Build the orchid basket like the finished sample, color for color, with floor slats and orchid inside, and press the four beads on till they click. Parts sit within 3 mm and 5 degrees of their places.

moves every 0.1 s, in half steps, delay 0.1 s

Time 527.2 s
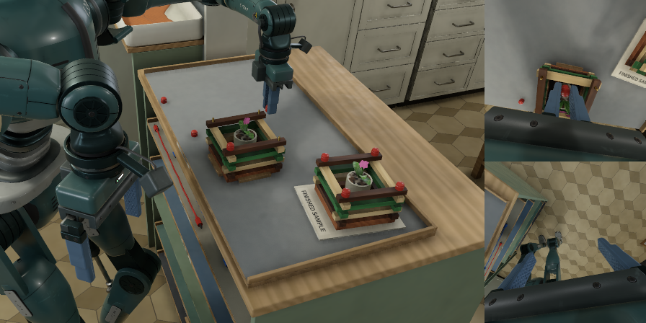C538 R467626367500600499468499405110e396555352 L529661504500600500534500406016e496614569

L520500437
L512500459
L505500481
hold
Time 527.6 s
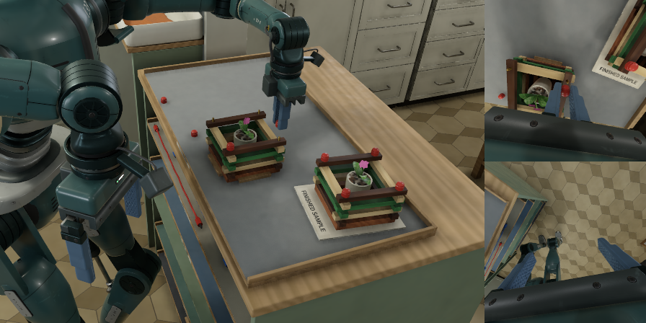C538 R467626367500600499468499405110e396555352 L533661492500600501535501406016e502615560

hold
hold
L501512503
L502524505
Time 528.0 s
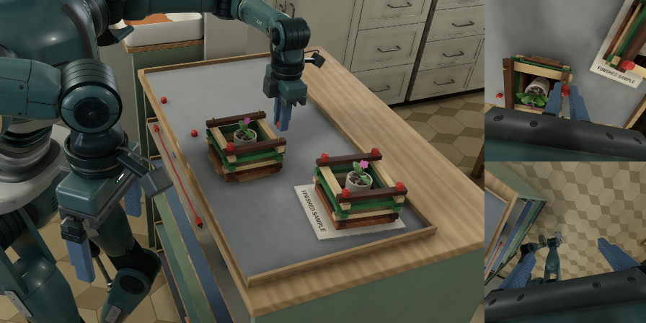C538 R467626367500600499468499405110e396555352 L533662492500600500535500406016e502615560

L502528505
L502526501
L500518500
L498512499
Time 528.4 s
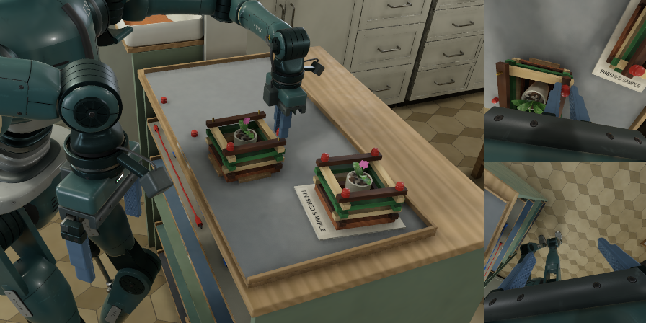C538 R467626367500600499468499405110e396555352 L534667493500600500535500406016e501617561

L500512500
L500512500
L501510503
hold
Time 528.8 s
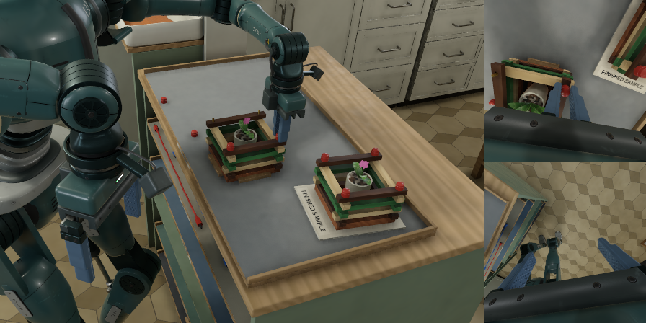C538 R467626367500600499468499405110e396555352 L533669493500600500535500406016e501618561

hold
L502500501500500500510
L502500501500500500508
hold
hold
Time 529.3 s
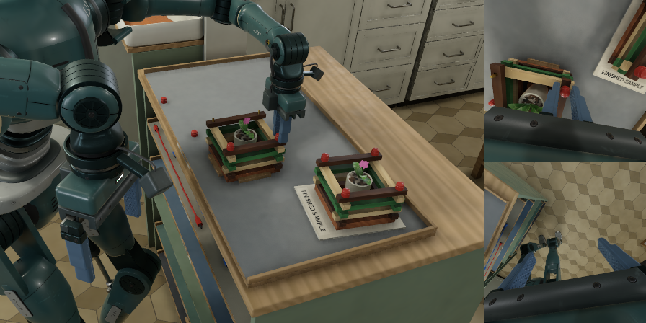C538 R467626367500600499468499405110e396555352 L534669493500600500535500406024e501618561

L498498499
L498488499
L498476499
L500476500
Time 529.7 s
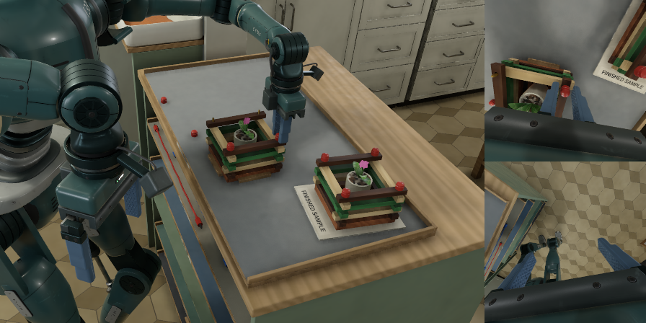C538 R467626367500600499468499405110e396555352 L534668493500600500535500406024e501617561

L500484500
hold
hold
L500500500500500500476
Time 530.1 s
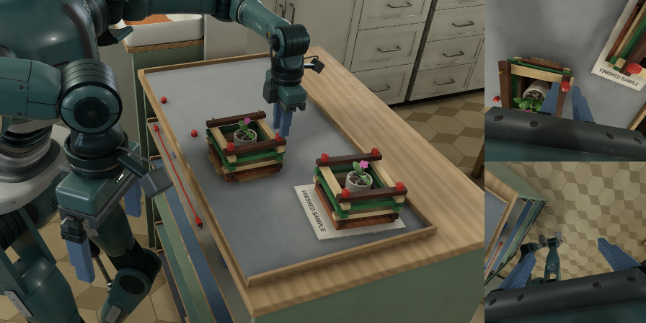C538 R467626367500600499468499405110e396555352 L533665493500600500535500406024e501616561

hold
hold
hold
hold
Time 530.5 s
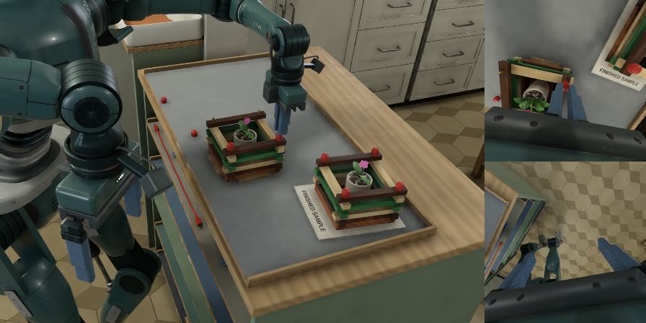C538 R467626367500600499468499405110e396555352 L533665493500600500535500406005e501616561

hold
hold
L500504500
L500512500
L500516500
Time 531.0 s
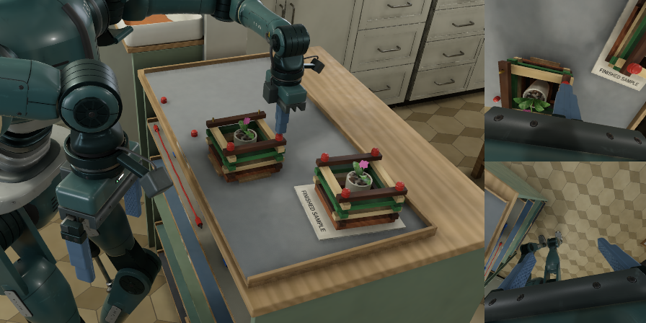C538 R467626367500600499468499405110e396555352 L533665493500600500535500406000e501617561

L500518500
L500520500
L500522500
hold
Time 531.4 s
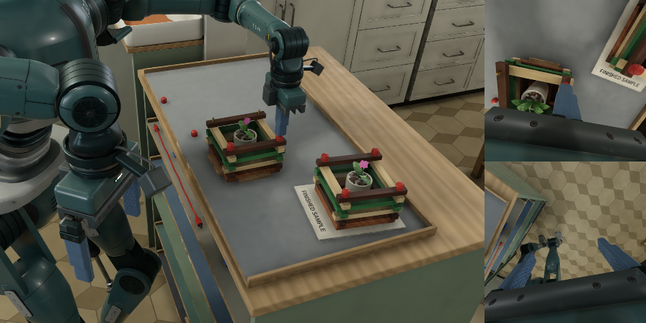C538 R467626367500600499468499405110e396555352 L534666493501600500535500406000e501617561

hold
L499512502
L499504502
L500498500
L500494500500500500525
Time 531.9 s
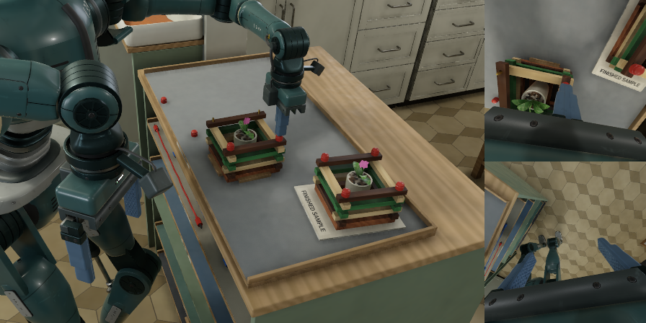C538 R467626367500600499468499405110e396555352 L534666493500600500535500406000e501617561

L500492500
hold
hold
hold
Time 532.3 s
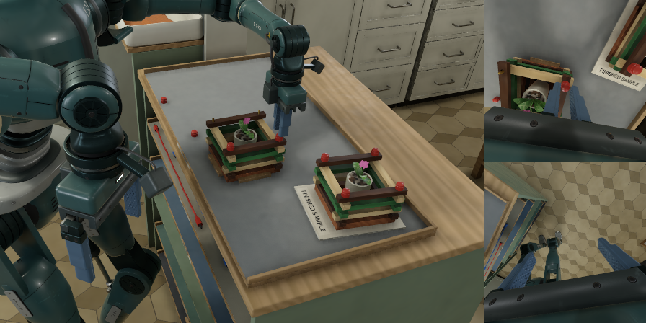C538 R467626367500600499468499405110e396555352 L534665493500600500535500406025e501617561

hold
L500504500
L500514500
L500524500
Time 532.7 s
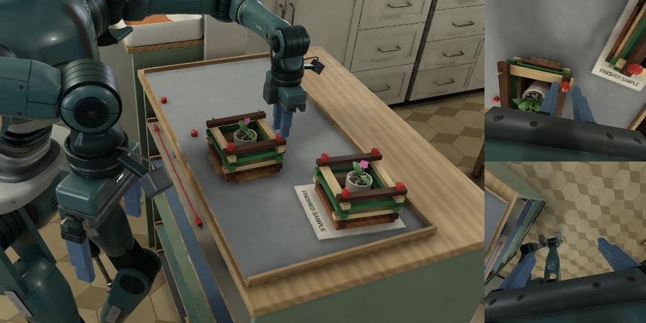C538 R467626367500600499468499405110e396555352 L534666493500600500535500406025e501617561

L500522500
L498512499
L498504499
hold
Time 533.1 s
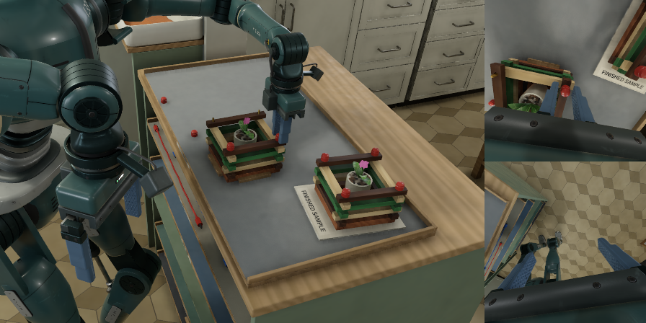C538 R467626367500600499468499405110e396555352 L533669493500600500535500406025e501618561

L500500500500500500475
hold
hold
hold
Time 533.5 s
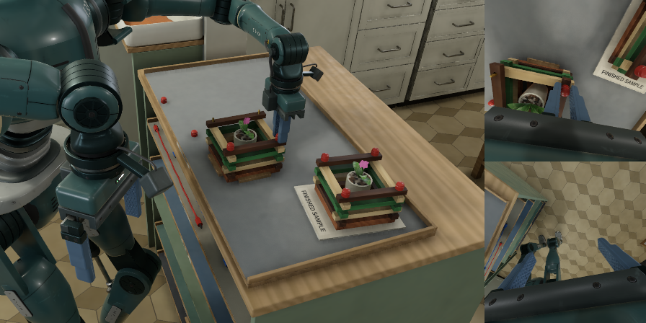C538 R467626367500600499468499405110e396555352 L533669492500600500535500406016e501618561

hold
L499498502
L499496502
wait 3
L500500500
hold
L500502500
L500500500500500500510
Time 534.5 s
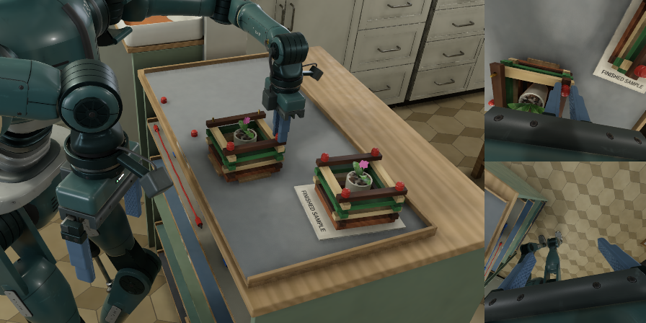C538 R467626367500600499468499405110e396555352 L533669493500600500535500406016e501618561

L499500502500500500508
hold
hold
L501498498
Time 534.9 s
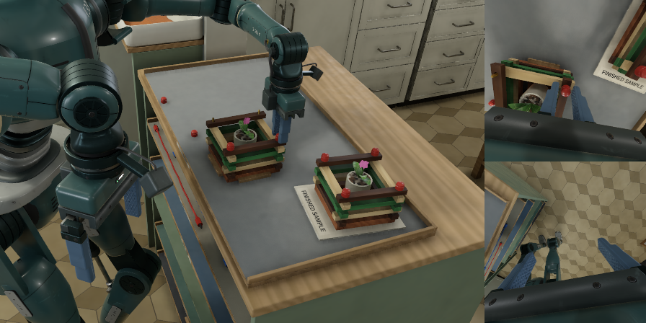C538 R467626367500600499468499405110e396555352 L533669493500600500535500406024e501618561

L501486498
L500470500
L500448500
L500432500
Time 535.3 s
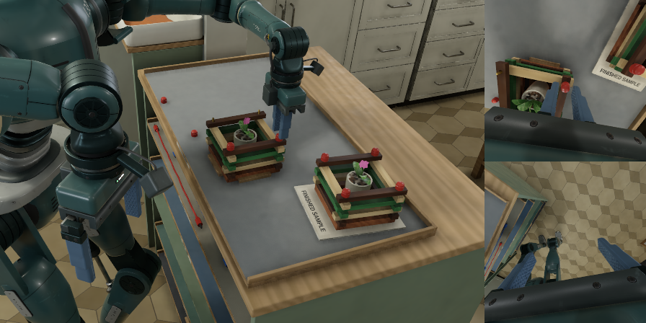C538 R467626367500600499468499405110e396555352 L533663493500600500535500406024e501616561

L500440500
L500460500
L500480500
hold
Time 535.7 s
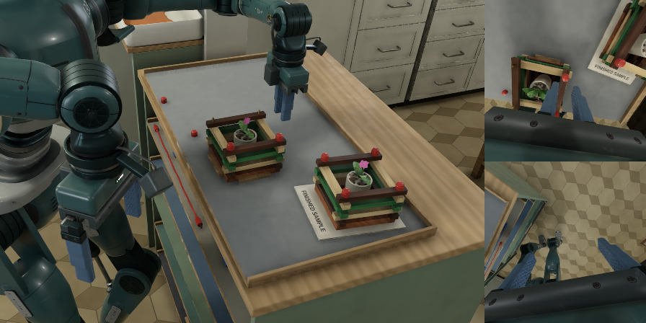C538 R467626367500600499468499405110e396555352 L533653493500600500535500406024e502612560

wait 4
L501502498
hold
hold
hold
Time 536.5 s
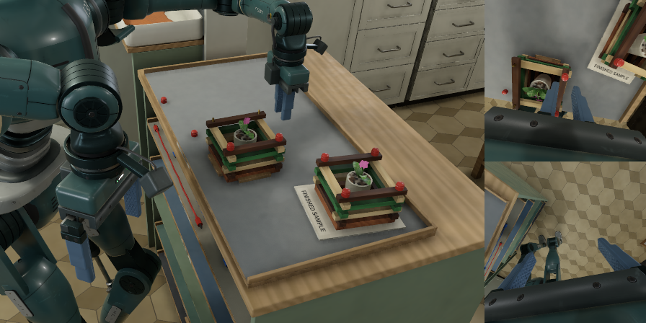C538 R467626367500600499468499405110e396555352 L533654492500600500535500406024e502613560

B500500503
B500500514
B500500528
B499500542
B499499554
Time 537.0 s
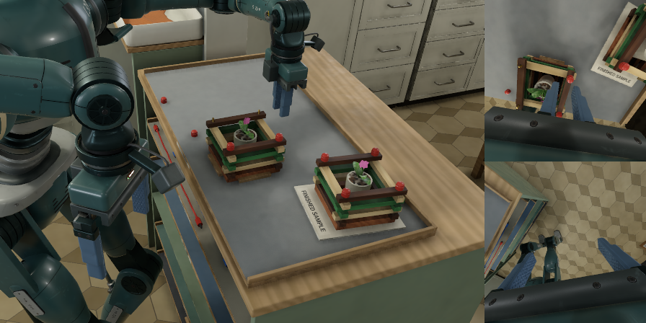C538 R473626370500600499473499404110e405555351 L532654500500600500540500408024e495613567

B499499564
B499499570
B499500572
B499500571
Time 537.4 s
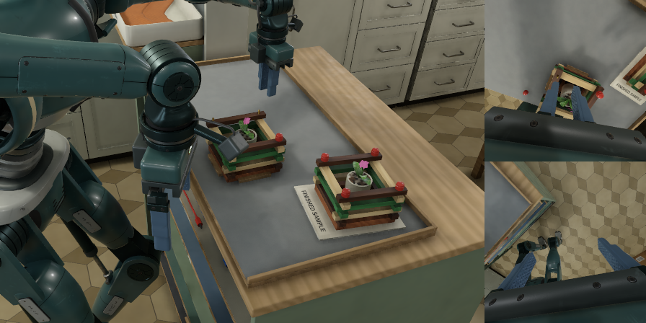C538 R491626385500600499493499400110e429555353 L523654524500600500557500418024e473613583

B499499568
B499499561
B499499552
B499500540
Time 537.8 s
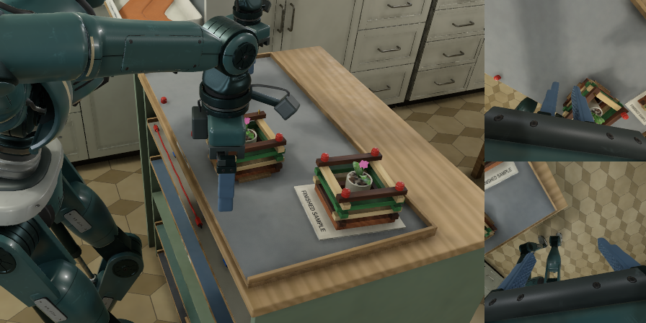C538 R506626404500600499512499401110e450555360 L510654546500600500572500431024e450613594

B500500525
B500500511
hold
hold
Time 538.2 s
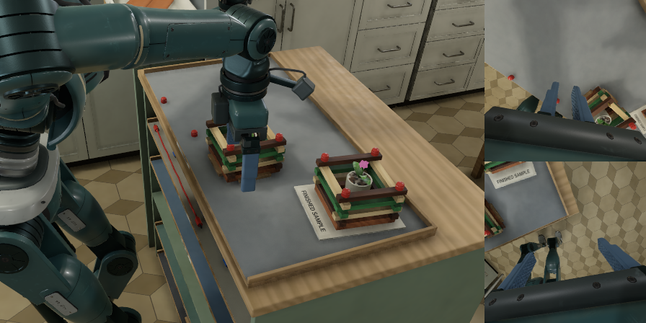C538 R510626411500600499519499402110e455555362 L505654553500600500577500436024e444613596

hold
hold
L488508504500500500508
L474516507500502500500
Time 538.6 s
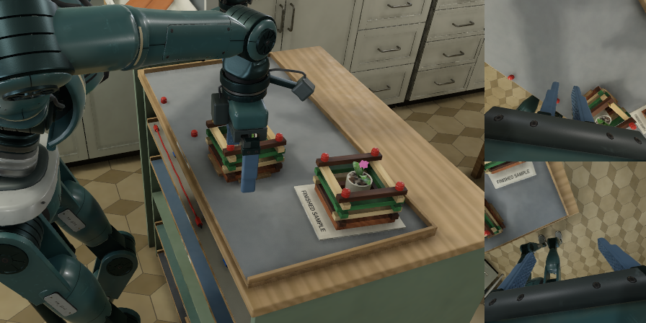C538 R510626410500600499519499402110e455555362 L505654552500600500577500436024e445613596

L454530512500504500500
L437542518500506500500
L427550521502506501500
L426552520500506500500
